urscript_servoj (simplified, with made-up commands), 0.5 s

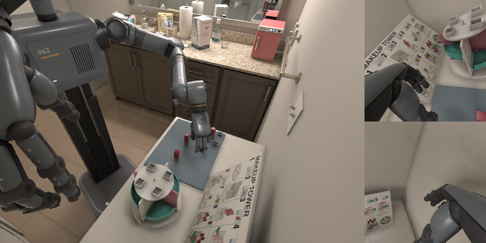R joints 103 49 -58 47 -107 94 -128, 701 -168 579, -3 23 -97, 86 -49 -14, 96, tips 17 -13 122, 29 106 123, 6 107 125, -18 107 121. L joints 26 66 -39 110 58 -49 19, 586 244 168, -1 -4 -100, -89 45 -1, 51, tips 16 -13 123, 27 -80 125, 6 -80 124, -13 -40 66. Torso joints 769. Camera 910 -172 769, -52 52 -68, 69 72 3
right: servoj([1.7919, 0.8612, -1.0171, 0.8281, -1.8725, 1.6405, -2.2420])
right: rq_move(0)
right: set_thumb([0.017, -0.013, 0.122])
right: set_index([0.029, 0.106, 0.123])
right: set_middle([0.006, 0.107, 0.125])
right: set_ring([-0.018, 0.107, 0.121])
left: servoj([0.4528, 1.1561, -0.6842, 1.9252, 1.0066, -0.8561, 0.3286])
left: rq_move(120)
left: set_thumb([0.016, -0.013, 0.123])
left: set_index([0.027, -0.080, 0.125])
left: set_middle([0.006, -0.080, 0.124])
left: set_ring([-0.013, -0.040, 0.066])
set_torso([0.769])

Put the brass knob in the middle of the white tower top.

right: servoj([1.7912, 0.8618, -1.0173, 0.8281, -1.8730, 1.6396, -2.2425])
left: servoj([0.2000, 1.1452, -0.6365, 1.8165, 0.7153, -0.6985, 0.5691])
left: rq_move(121)
left: set_thumb([0.016, -0.012, 0.123])
left: set_index([0.027, -0.081, 0.125])
